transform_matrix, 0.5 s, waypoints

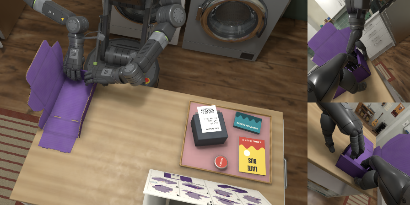R 493 -41 843, 7 0 -100, 100 1 7, 12, tips 15 38 124, 21 64 125, 4 64 124, -12 64 122, -28 64 109. L 517 46 862, -3 -37 -93, 5 93 -37, 49, tips 15 -14 124, 21 -78 125, 4 -79 125, -12 -80 122, -28 -82 109. Base. Camera 1189 370 1988, -48 -5 -87, -19 98 5
right matrix: -0.009 0.998 0.066 0.493 1.000 0.008 0.005 -0.041 0.004 0.066 -0.998 0.843; gripper: 0.012; thumb: 0.015 0.038 0.124; index: 0.021 0.064 0.125; middle: 0.004 0.064 0.124; ring: -0.012 0.064 0.122; little: -0.028 0.064 0.109
left matrix: -0.998 0.053 -0.027 0.517 0.059 0.927 -0.369 0.046 0.005 -0.370 -0.929 0.862; gripper: 0.049; thumb: 0.015 -0.014 0.124; index: 0.021 -0.078 0.125; middle: 0.004 -0.079 0.125; ring: -0.012 -0.080 0.122; little: -0.028 -0.082 0.109
base: 0.000 0.000 0.000

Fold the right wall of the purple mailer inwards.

right matrix: -0.018 0.998 0.059 0.491 1.000 0.018 0.004 -0.041 0.003 0.059 -0.998 0.843; gripper: 0.000; thumb: 0.015 0.043 0.122; index: 0.021 0.060 0.125; middle: 0.004 0.060 0.124; little: -0.027 0.066 0.109
left matrix: -0.998 0.054 -0.026 0.517 0.060 0.927 -0.369 0.047 0.004 -0.370 -0.929 0.862; index: 0.021 -0.079 0.126; little: -0.028 -0.081 0.109
